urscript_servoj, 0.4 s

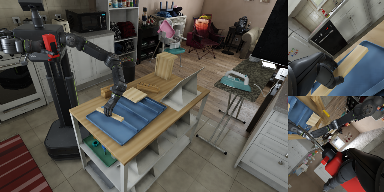R joints 103 7 -91 76 -1 32 10, 499 241 1330, 45 89 -2, -89 45 -9, 31, tips 13 -2 106, 22 45 100, 4 38 100, -12 40 99, -24 48 90. L joints 13 65 -19 75 101 -59 -64, 468 467 888, 0 1 -100, -70 72 0, 23, tips 15 -21 104, 18 -58 105, 3 -56 105, -11 -55 102, -23 -52 92. Torso joints 801. Base. Camera 1345 529 1646, -81 16 -57, 14 99 7
servoj([1.8050, 0.1290, -1.5915, 1.3239, -0.0129, 0.5658, 0.1671]) # right
rq_move(158) # right
set_thumb([0.013, -0.002, 0.106]) # right
set_index([0.022, 0.045, 0.100]) # right
set_middle([0.004, 0.038, 0.100]) # right
set_ring([-0.012, 0.040, 0.099]) # right
set_little([-0.024, 0.048, 0.090]) # right
servoj([0.2190, 1.1394, -0.3324, 1.3077, 1.7607, -1.0253, -1.1227]) # left
rq_move(181) # left
set_thumb([0.015, -0.021, 0.104]) # left
set_index([0.018, -0.058, 0.105]) # left
set_middle([0.003, -0.056, 0.105]) # left
set_ring([-0.011, -0.055, 0.102]) # left
set_little([-0.023, -0.052, 0.092]) # left
set_torso([0.801])
set_base([0.000, 0.000, 0.0000])

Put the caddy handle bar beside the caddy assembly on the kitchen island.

servoj([1.8087, 0.1299, -1.5936, 1.3249, -0.0125, 0.5666, 0.1709]) # right
rq_move(206) # right
set_thumb([0.010, 0.023, 0.108]) # right
set_index([0.016, 0.032, 0.093]) # right
set_middle([0.005, 0.031, 0.095]) # right
set_ring([-0.009, 0.032, 0.093]) # right
set_little([-0.020, 0.042, 0.087]) # right
servoj([0.1987, 1.1339, -0.3133, 1.3772, 1.7471, -0.9820, -1.2278]) # left
rq_move(227) # left
set_thumb([0.017, -0.064, 0.079]) # left
set_index([0.017, -0.030, 0.093]) # left
set_middle([0.004, -0.043, 0.100]) # left
set_ring([-0.010, -0.049, 0.100]) # left
